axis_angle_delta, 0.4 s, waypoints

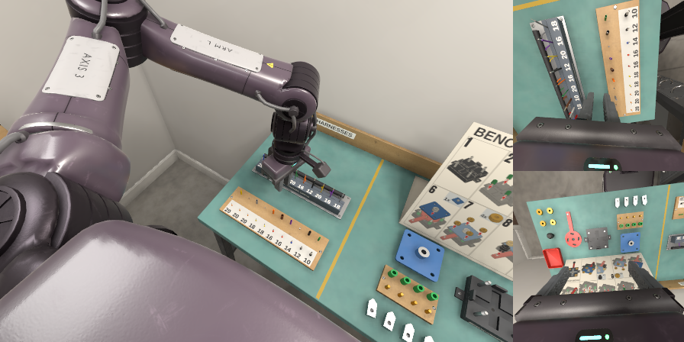R 482 -353 322, 0 0 -100, 0 100 0, 110. L 432 182 107, 0 0 -100, -97 25 0, 17. Base. Head 35 54. Camera 116 41 640, 47 33 -81, 57 -82 0

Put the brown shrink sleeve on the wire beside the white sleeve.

right position: 0.0 0.0 -0.1; rotation: -0.39 -0.92 -0.04 0.1
left position: -4.0 -2.9 -6.0; rotation: -0.31 0.95 -0.02 0.2
base: 0.0 0.0 0.0
head: -0.1 0.0
